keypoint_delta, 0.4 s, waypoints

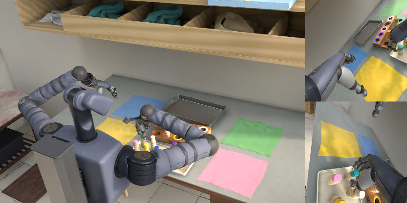R -153 1044 1410, 0 100 1, -33 -1 94, 38, tips 14 20 124, 24 73 126, 6 74 125, -10 40 66, -21 39 60. L -330 906 1546, 0 100 0, -78 0 -63, 96, tips 15 12 123, 21 -106 124, 4 -106 125, -13 -107 122, -28 -104 102. Base. Camera 1128, -5 52 85, 100 10 0

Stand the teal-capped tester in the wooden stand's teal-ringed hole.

R500500500492500524509500476t501512500i500487500m500487499l499500499 L500500500
